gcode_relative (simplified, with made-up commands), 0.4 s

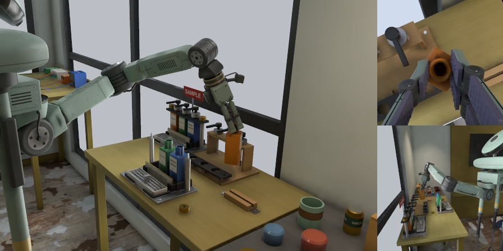R 678 -419 191, 34 -28 -90, -64 -76 -1, 24. Camera -271 -987 545, 75 59 -32, 62 -78 2

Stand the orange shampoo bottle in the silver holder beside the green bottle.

G91 G1 X-21.2 Y40.3 Z26.7 A0.1 B0.2 C-23.9 S15.0
